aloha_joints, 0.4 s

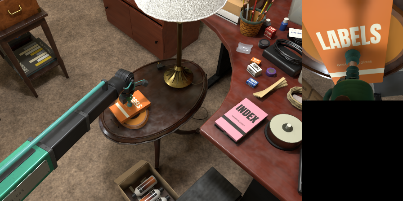R joints -18 78 155 155 0 -78 18, 785 242 599, 0 0 -100, 0 -100 0, 40. Torso joints 456. Camera 380 -457 1675, 37 48 -80, 74 -67 -6
[-0.318, 1.362, 0.155, 0.155, 0.000, -1.362, 0.318, 1.00, 0.456]

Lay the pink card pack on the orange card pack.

[-0.293, 1.448, 0.150, 0.150, 0.000, -1.448, 0.293, 1.00, 0.456]
